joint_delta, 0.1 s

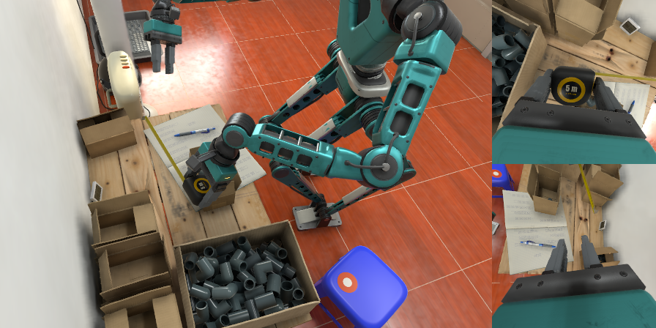R joints 55 9 -33 50 -104 77 -106, 610 -31 252, 9 74 -67, 83 31 46, 30. L joints 34 46 -40 91 -141 73 50, 546 333 178, 44 8 -89, 34 -94 8, 76. Torso joints 62. Camera 570 789 918, -17 -56 -81, -98 17 9

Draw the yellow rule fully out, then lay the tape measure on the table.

R500499500499500500500500 L538462491349542488428490
